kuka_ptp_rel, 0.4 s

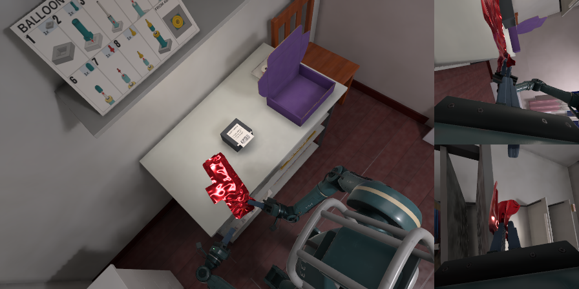R joints 29 22 -97 68 -104 -77 38, 435 -35 9, 80 44 40, -50 12 86, 7. L joints 2 5 10 84 87 -91 149, 409 116 26, 17 -98 -14, -45 -20 87, 0. Torso joints 381. Base. Camera 162 118 1247, 43 -19 -88, -71 -67 -20

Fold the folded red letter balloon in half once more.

R: PTP_REL {A1 -0.05, A2 -0.13, A3 -0.02, A4 -0.31, A5 -0.05, A6 -0.08, A7 0.17}
R: GRIP(2.5)
